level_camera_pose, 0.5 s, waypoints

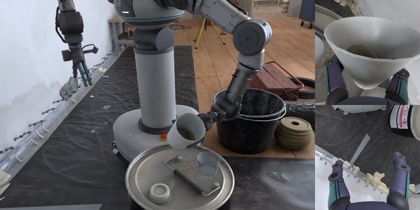R -253 266 761, 1 100 1, 63 0 -78, 83, tips 0 -50 96, 8 49 97, -8 49 97. L 63 401 627, -84 26 -47, -52 -64 57, 71, tips 0 47 96, 8 -36 98, -8 -35 98. Camera 822, -2 43 90, 100 4 0
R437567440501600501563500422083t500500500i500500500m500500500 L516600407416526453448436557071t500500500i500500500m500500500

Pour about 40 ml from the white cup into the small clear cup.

L521601407414525455453427549054t500481502i500512499m500514499
